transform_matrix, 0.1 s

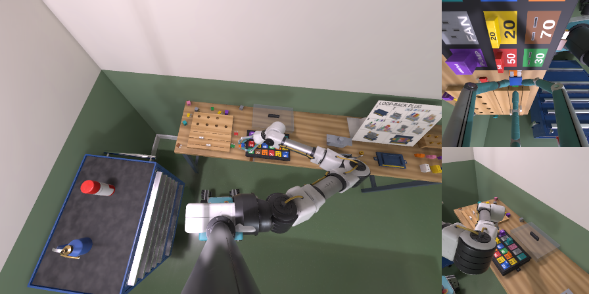R 453 -154 52, 8 55 -83, -80 53 28, 27, tips 0 -21 199, 19 12 200, -13 8 198. Base. Camera 36 -12 1085, 36 0 -93, -1 -100 -1
matrix: -0.593 -0.802 0.076 0.453 -0.647 0.530 0.548 -0.154 -0.480 0.276 -0.833 0.052; gripper: 0.027; thumb: 0.000 -0.021 0.199; index: 0.019 0.012 0.200; middle: -0.013 0.008 0.198
base: 0.000 0.000 0.000

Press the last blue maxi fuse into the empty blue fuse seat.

matrix: -0.600 -0.797 0.069 0.451 -0.653 0.538 0.533 -0.164 -0.462 0.274 -0.844 0.050; gripper: 0.012; thumb: 0.000 -0.017 0.198; index: 0.016 0.006 0.198
